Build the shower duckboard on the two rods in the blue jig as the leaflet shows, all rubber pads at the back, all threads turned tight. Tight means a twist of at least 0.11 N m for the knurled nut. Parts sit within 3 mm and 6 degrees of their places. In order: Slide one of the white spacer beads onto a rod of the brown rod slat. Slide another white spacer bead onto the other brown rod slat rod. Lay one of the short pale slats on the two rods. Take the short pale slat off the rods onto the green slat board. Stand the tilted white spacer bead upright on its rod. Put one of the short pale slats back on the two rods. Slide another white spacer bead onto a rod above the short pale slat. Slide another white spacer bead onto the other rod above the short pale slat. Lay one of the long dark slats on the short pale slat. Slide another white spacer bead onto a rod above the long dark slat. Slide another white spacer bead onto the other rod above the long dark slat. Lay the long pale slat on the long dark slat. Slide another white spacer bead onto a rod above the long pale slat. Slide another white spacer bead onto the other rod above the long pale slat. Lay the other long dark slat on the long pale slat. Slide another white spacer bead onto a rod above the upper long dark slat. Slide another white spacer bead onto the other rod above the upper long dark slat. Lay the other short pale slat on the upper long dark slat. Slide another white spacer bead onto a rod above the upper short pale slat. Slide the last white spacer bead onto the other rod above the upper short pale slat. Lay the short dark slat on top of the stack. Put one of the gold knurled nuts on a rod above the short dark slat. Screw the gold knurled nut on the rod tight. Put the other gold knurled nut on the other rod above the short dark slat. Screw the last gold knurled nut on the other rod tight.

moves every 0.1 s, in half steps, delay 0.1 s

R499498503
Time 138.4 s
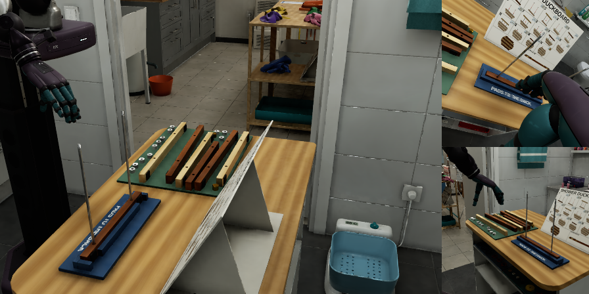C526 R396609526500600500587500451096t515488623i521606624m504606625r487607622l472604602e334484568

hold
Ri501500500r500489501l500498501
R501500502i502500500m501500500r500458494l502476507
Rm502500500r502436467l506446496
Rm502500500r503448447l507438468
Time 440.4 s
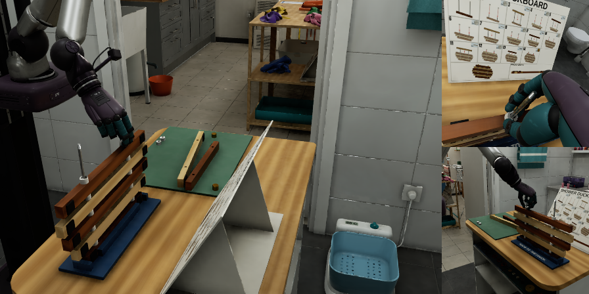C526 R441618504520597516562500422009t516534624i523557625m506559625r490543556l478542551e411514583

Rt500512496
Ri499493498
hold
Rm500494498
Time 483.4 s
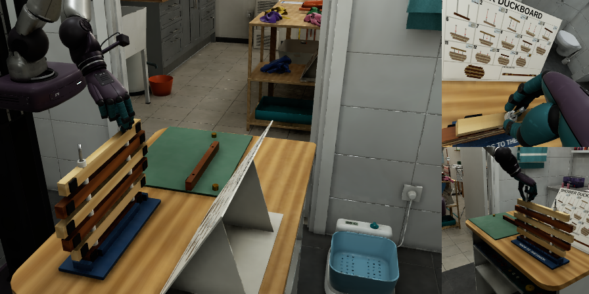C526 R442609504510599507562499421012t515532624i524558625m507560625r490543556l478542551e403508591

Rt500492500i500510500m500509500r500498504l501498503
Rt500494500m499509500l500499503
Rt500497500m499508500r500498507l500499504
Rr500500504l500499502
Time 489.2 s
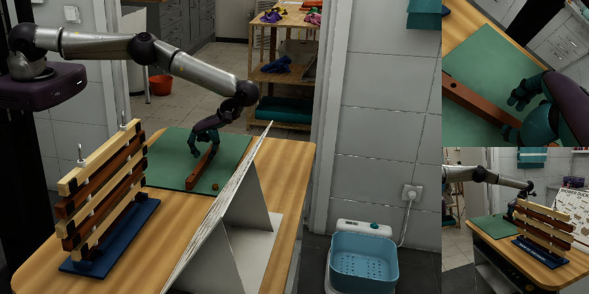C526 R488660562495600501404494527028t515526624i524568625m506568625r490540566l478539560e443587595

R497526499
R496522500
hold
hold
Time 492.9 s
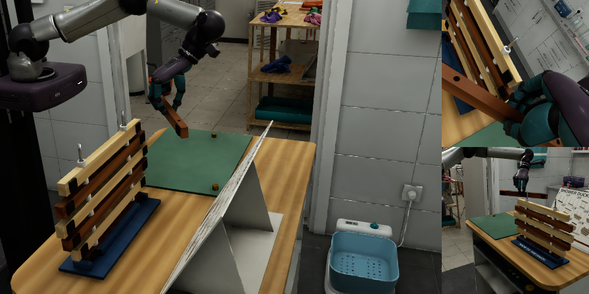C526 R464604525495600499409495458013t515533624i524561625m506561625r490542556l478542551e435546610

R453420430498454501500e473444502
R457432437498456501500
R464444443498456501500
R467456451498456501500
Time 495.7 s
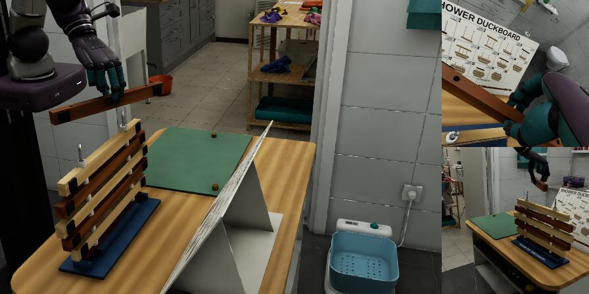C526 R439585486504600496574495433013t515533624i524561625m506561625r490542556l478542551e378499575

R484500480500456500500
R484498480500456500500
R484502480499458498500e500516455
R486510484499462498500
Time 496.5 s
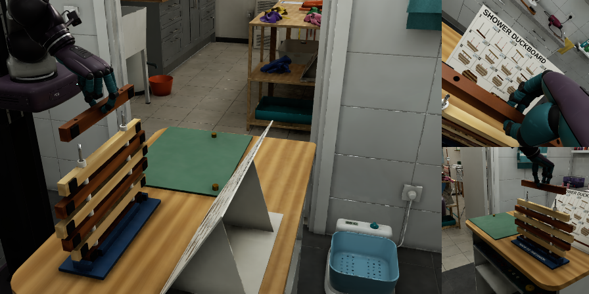C526 R435589480505600498596495471013t515533624i524561625m506561625r490542556l478542551e377503561

hold
hold
hold
R498498501
hold
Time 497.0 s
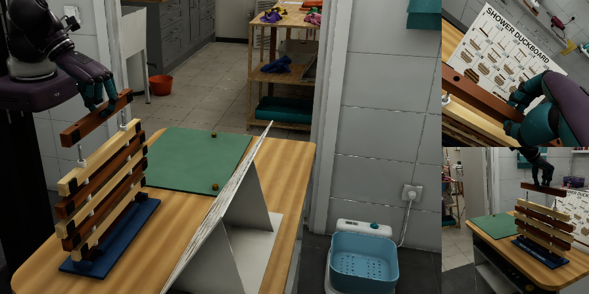C526 R435591480505600498596495472013t515533624i524561625m506561625r490542556l478542551e377504561

R498502501
R496508501503502501500
R496514501
R496514501
R499514503
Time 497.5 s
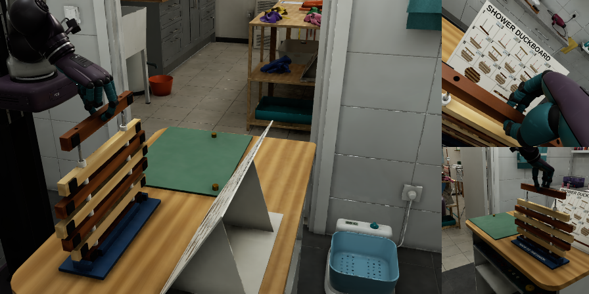C526 R435593480504600499596496471013t515533624i524561625m506561625r490542556l478542551e378504560

R499514503
R499514503
R496512501
R496510501
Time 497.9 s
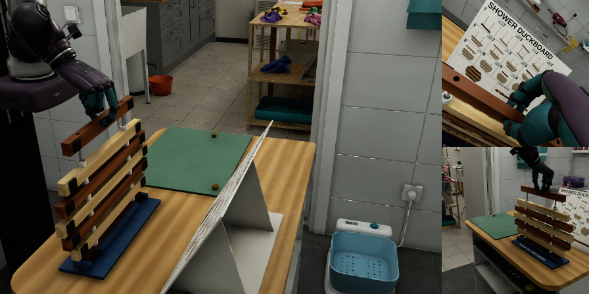C526 R435596480504600499596496471013t515533624i524561625m506561625r490542556l478542551e378505559

hold
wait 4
R497496503
R498496505
hold
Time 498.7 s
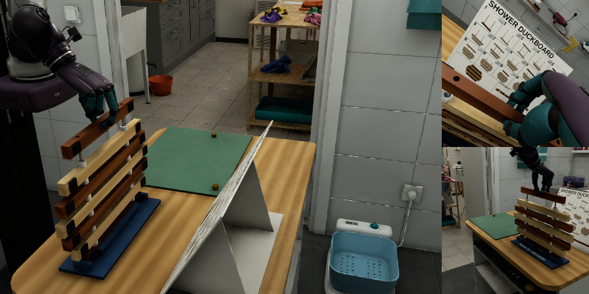C526 R435597480504600499596496471013t515533624i524561625m506561625r490542556l478542551e378505558

hold
hold
R499512503
R499524503
R497534503
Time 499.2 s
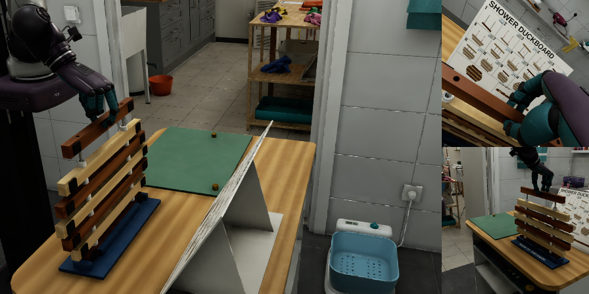C526 R435598481504600499596496471013t515533624i524561625m506561625r490542556l478542551e378505558

R497530503
R499520503
hold
R499502503
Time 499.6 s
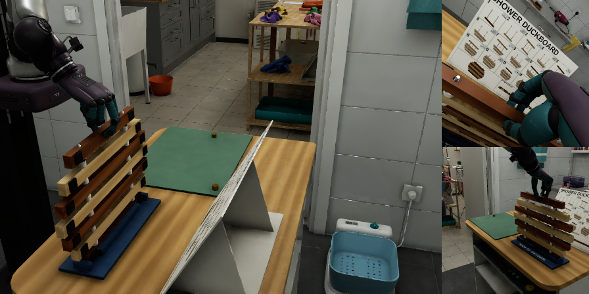C526 R435603481504600499596496471013t515533624i524561625m506561625r490542556l478542551e378507556

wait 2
Rt501508498i499495499m500496499
Rt499500500i500499500m500499500
Rt500498500i500502500m500502500
Rt500496500i500504500m500504500
Rt500496500i500505500m500505500
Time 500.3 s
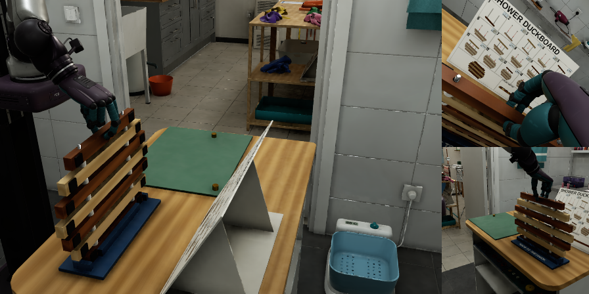C526 R435603481504600499596496471018t515530624i524563625m506563625r490542556l478542551e378507556

Ri500505500
Rr500498503l500499501
Rm500501500r500498506l501498505
Rt500499500r500499505l500498504
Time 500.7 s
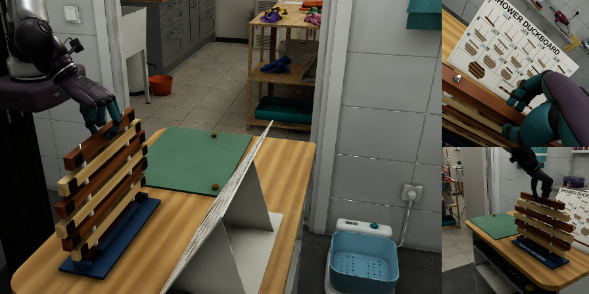C526 R435603481504600499596496471025t515527624i524567625m506567625r490541558l478541551e378507556

Ri499500500r500500503l501498504
R496492501r500500502l500499505
R496478501r500500502
R503462501r500500502
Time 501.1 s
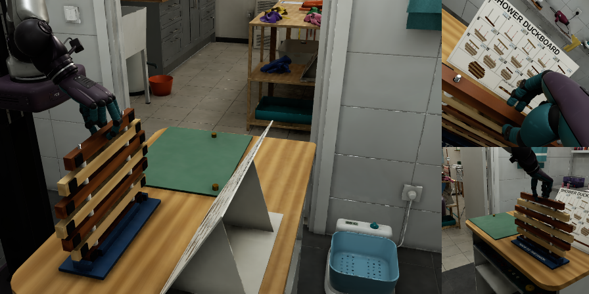C526 R435603481504600499596496471026t515526624i524568625m506567625r490540563l478539558e378506556

R511448502500498500500r500500502
R533458503501494502500r500500502
R557482504501490502500r500500502
R581516511501486502500
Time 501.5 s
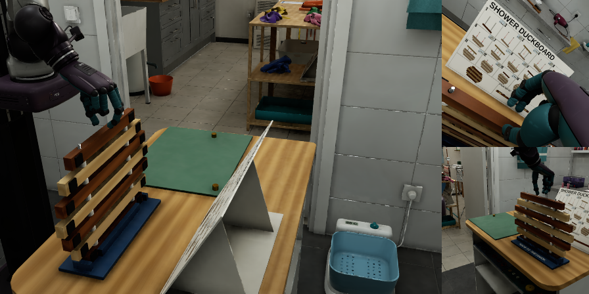C526 R439595481504600499596496473026t515526624i523567625m506567625r490540565l478539559e380506558

R596542524500482500500
R598560540498480501500
R592570553498480501500
R581574564498480501500
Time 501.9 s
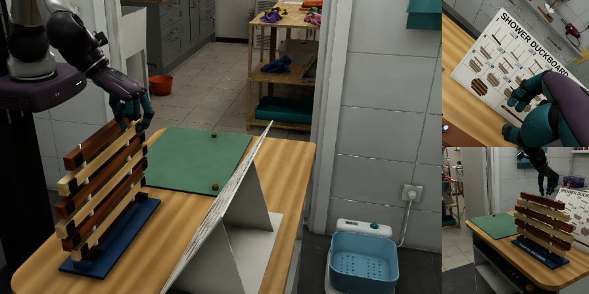C526 R456603485503600500599497484026t515526624i523567625m506567625r490540566l478539559e388512553

R573580571500480500500
R567584576501482502500e545532490
R565584578501482502500e548534491
R565584576498482501500e548538491
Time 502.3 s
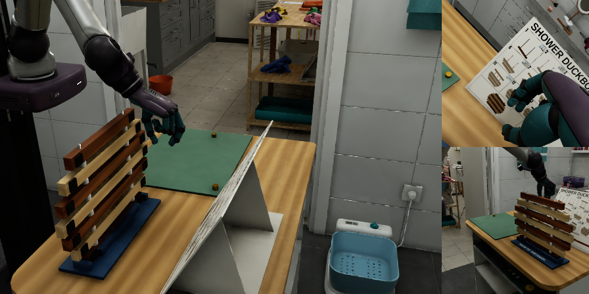C526 R470618498501600500600499496026t515526624i523567625m506567625r490540566l478539559e396517551

R563584577498480501500
R563584577500480500500
R563584577500480500500
R565584576500482500500
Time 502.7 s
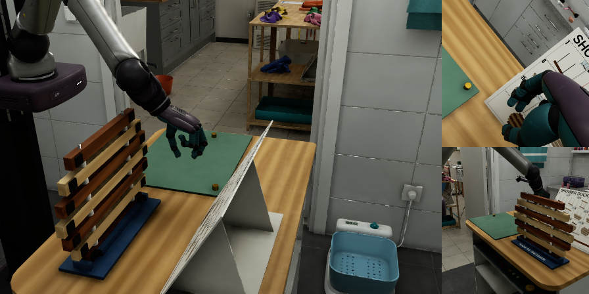C526 R483636514500600500599500510026t515526624i523567625m506567625r490540566l478539559e405526549

R563584577500482500500
R558582570498482501500
R548584559498486501500
R533572543500490500500
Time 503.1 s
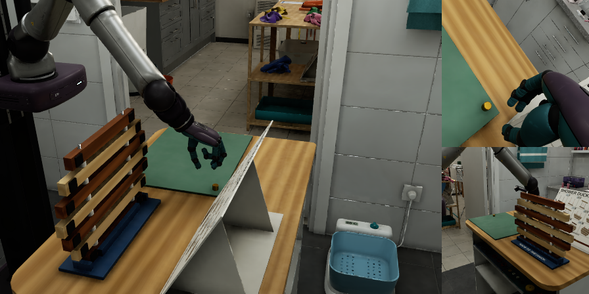C526 R493650525500600500598500520026t515526624i523567625m506567625r490540566l478539559e414537548

R517556523
R506534511
R501516504
hold
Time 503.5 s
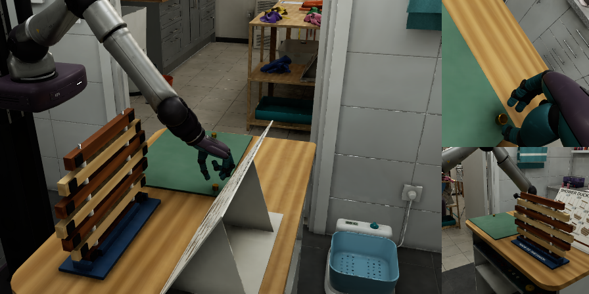C526 R497660530499600500597500523026t515526624i523567625m506567625r490540566l478539559e417543546

hold
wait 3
R499500498
hold
hold
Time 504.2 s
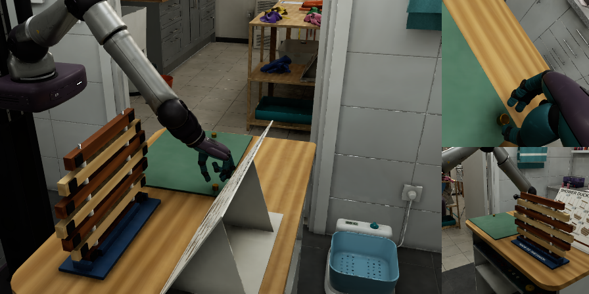C526 R497660529500600500597500523026t515526624i523567625m506567625r490540566l478539559e417544546

R498498501
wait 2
R498504501e508506505
R498512501500498500500
R498522501
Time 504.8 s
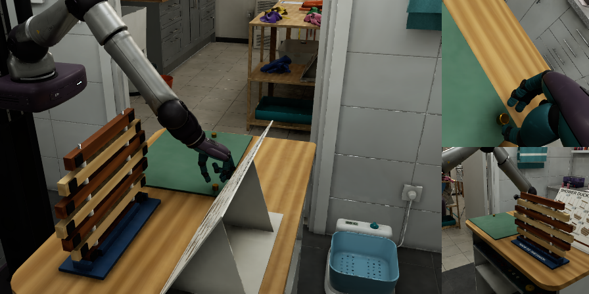C526 R497662529500600500597500523026t515526624i523567625m506567625r490540566l478539559e418544546

R498528501
R497528499
R497522499499500498500
hold
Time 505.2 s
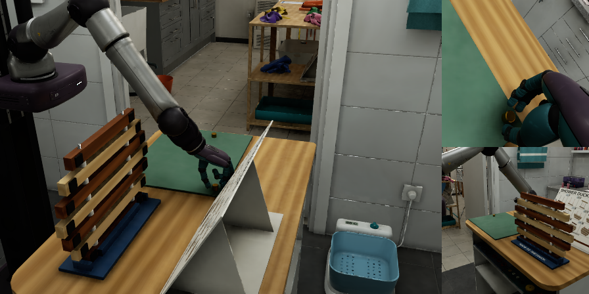C526 R497666529500600500597500524026t515526624i523567625m506567625r490540566l478539559e418548545

R498504501
hold
Rt500505500i500495500m500495500
hold
Ri500495500m500495500
